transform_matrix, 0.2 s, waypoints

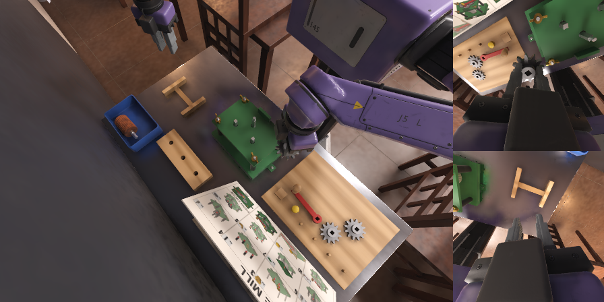R 496 -278 261, 0 1 -100, 54 -84 -1, 28. L 413 158 221, 0 1 -100, -52 -85 -1, 25. Base. Camera 633 249 736, -16 -32 -93, -80 59 -6
right matrix: 0.839 0.544 0.002 0.496 0.544 -0.839 0.008 -0.278 0.006 -0.006 -1.000 0.261; gripper: 0.028
left matrix: 0.852 -0.523 -0.005 0.413 -0.523 -0.852 0.009 0.158 -0.009 -0.005 -1.000 0.221; gripper: 0.025
base: 0.000 0.000 0.000

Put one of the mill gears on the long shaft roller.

right matrix: 0.839 0.544 0.002 0.495 0.544 -0.839 0.009 -0.278 0.007 -0.007 -1.000 0.261
left matrix: 0.856 -0.518 -0.003 0.412 -0.518 -0.856 0.000 0.090 -0.002 0.002 -1.000 0.221; gripper: 0.000
